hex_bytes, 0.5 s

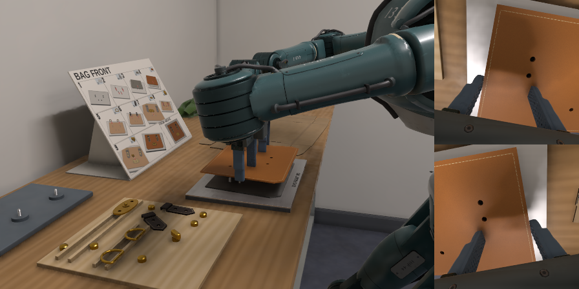R 122 305 1032, -1 99 -10, 22 10 97, 68. L 62 305 852, 4 100 9, 39 -10 91, 68. Base. Camera 371, 0 28 96, 100 1 0

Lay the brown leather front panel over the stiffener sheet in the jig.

7FE81C8EE7F97FA7D86658037DA8E780080080066C800800800
